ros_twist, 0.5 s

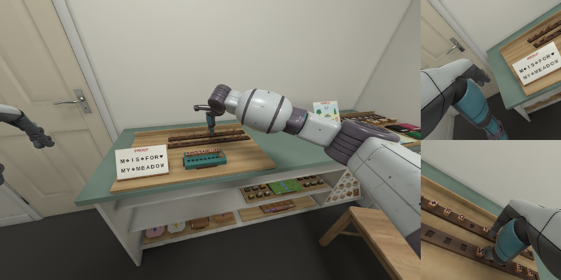R 937 -214 894, 10 -1 -100, 98 -15 10, 12, tips 21 35 153, 23 81 155, 9 54 92. L 637 333 1045, 0 0 -100, -100 0 0, 119, tips 22 14 152, 30 -130 154, 6 -130 154. Base. Head -16 31. Camera 264 -24 1253, 82 -23 -52, -27 -96 0

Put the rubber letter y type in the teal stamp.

right_twist: {linear: {x: 0.114, y: 0.000, z: -0.041}, angular: {x: 0.00, y: 0.05, z: 0.00}}
right_gripper: {position: 0.012}
right_thumb: {thumb_x: 0.000, thumb_y: 0.000, thumb_z: 0.000}
right_index: {index_x: 0.000, index_y: 0.000, index_z: 0.000}
right_middle: {middle_x: 0.000, middle_y: 0.000, middle_z: 0.000}
left_twist: {linear: {x: 0.000, y: 0.000, z: 0.000}, angular: {x: 0.00, y: 0.00, z: 0.00}}
left_gripper: {position: 0.119}
left_thumb: {thumb_x: 0.000, thumb_y: 0.000, thumb_z: 0.000}
left_index: {index_x: 0.000, index_y: 0.000, index_z: 0.000}
left_middle: {middle_x: 0.000, middle_y: 0.000, middle_z: 0.000}
cmd_vel: {linear: {x: 0.000, y: 0.000}, angular: {z: 0.000}}
head: {pan: 0.00, tilt: 0.00}
